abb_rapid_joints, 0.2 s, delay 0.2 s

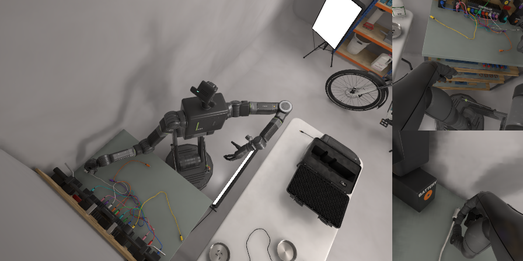R joints 3 31 74 78 -17 -74 64, 96 -824 46, 25 -23 -94, -67 -74 0, 0, tips 17 38 107, 19 51 108, 7 43 75, -10 40 66, -21 39 59. L joints -54 108 47 133 132 -45 16, 235 133 258, -63 -41 -66, -71 65 27, 96, tips 15 12 123, 21 -106 124, 4 -106 125, -13 -107 122, -28 -104 102. Torso joints 394. Base. Camera 755 -456 1720, -43 24 -87, 28 95 13
T_ROB_R: MoveAbsJ [3.1,31.2,73.8,78.2,-16.8,-74.0,64.2], vmax, fine, tool0;
T_ROB_R: g_MoveTo 0.0;
T_ROB_R: Set_thumb [17.5,38.4,106.6];
T_ROB_R: Set_index [19.5,51.3,107.7];
T_ROB_R: Set_middle [6.6,43.3,74.6];
T_ROB_R: Set_ring [-9.9,40.1,66.3];
T_ROB_R: Set_little [-21.0,39.0,59.5];
T_ROB_L: MoveAbsJ [-53.9,108.4,47.1,133.3,132.2,-44.7,15.7], vmax, fine, tool0;
T_ROB_L: g_MoveTo 96.0;
T_ROB_L: Set_thumb [15.0,12.0,123.1];
T_ROB_L: Set_index [21.1,-105.7,124.2];
T_ROB_L: Set_middle [4.0,-106.2,125.3];
T_ROB_L: Set_ring [-12.5,-106.9,121.5];
T_ROB_L: Set_little [-28.1,-104.4,102.2];
Set_torso [393.8];
Set_base [0.0,0.0,0.0];

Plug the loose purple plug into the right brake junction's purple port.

T_ROB_R: MoveAbsJ [3.2,31.1,73.8,77.5,-16.9,-73.3,64.5], vmax, fine, tool0;
T_ROB_R: g_MoveTo 0.4;
T_ROB_R: Set_thumb [17.3,41.7,104.9];
T_ROB_R: Set_index [19.4,48.6,105.9];
T_ROB_R: Set_middle [6.6,43.3,72.1];
T_ROB_R: Set_ring [-9.9,40.1,63.7];
T_ROB_R: Set_little [-21.0,39.0,56.9];
